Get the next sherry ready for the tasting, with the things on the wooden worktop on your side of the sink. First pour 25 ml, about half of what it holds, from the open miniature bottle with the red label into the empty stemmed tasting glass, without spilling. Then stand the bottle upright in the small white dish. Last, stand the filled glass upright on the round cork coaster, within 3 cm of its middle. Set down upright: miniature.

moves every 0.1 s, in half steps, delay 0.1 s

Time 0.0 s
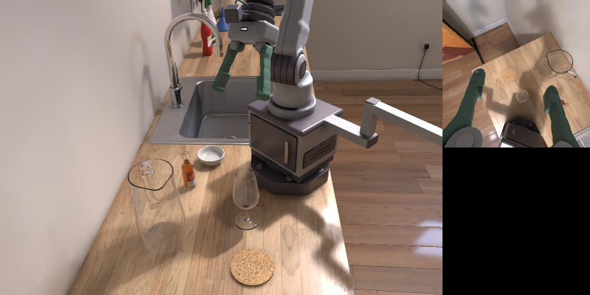C535 R505583406473584452430517570100

hold
R499506496497506494500
R498514491495516483500
R495528486490530468500
R493542480486542454500
R494552476485550444500
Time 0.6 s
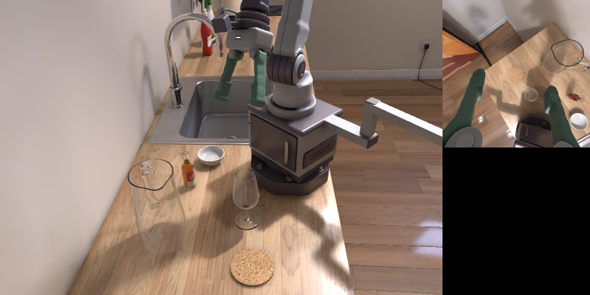C535 R504587404480585452446532578100

R494556476486554440500
R497556476489558440500
R497554476492560440500
R497554476492560440500
R496554477495562443500
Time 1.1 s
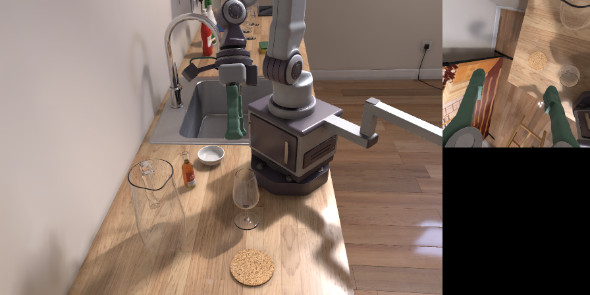C535 R502602397501585448517551584100

R494552478499564445500
R491554481503566446500
R491554484506568449500
R491556487510570451500
R489558491512570454500
